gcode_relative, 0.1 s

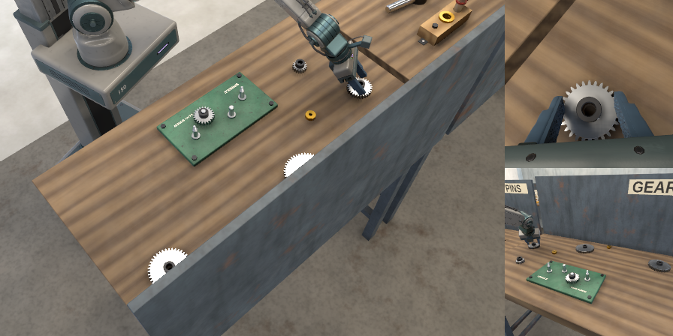R 775 301 33, 56 23 -80, 37 -93 -1, 56. Camera 1015 -685 1132, -27 44 -85, 85 53 0

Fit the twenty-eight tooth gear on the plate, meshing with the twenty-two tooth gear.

G91 G1 X0.0 Y0.0 Z0.0 A0.0 B0.0 C0.0 S15.9
